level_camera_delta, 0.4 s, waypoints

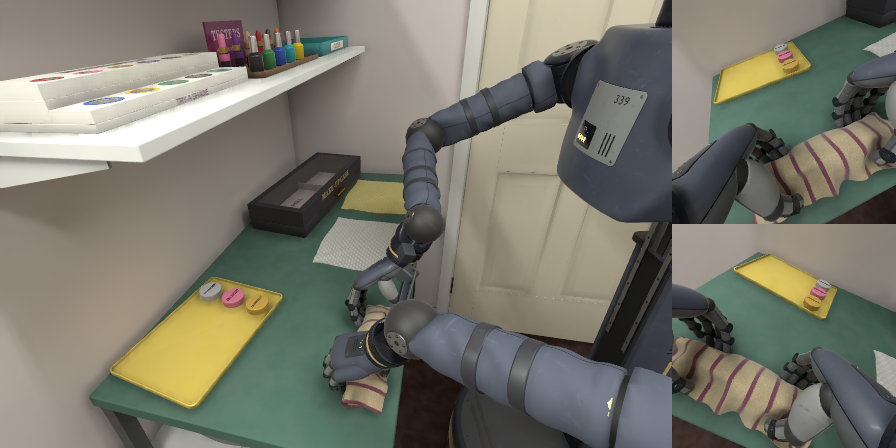R 49 537 532, 5 95 -32, -95 14 29, 54, tips 15 12 124, 21 81 125, 4 82 125, -12 82 121, -27 84 110. L 17 538 419, 18 95 25, 95 -10 -29, 54, tips 15 -12 125, 21 -82 126, 4 -82 125, -13 -82 122, -28 -84 110. Base. Camera 1021, -3 50 87, 100 6 0

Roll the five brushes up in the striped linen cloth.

R497500501500500500489t500506500i500495500m500495500r500495500l500497500 L497500501499500499490t500495500i500505500m500505500r500505500l501504500 B500500500
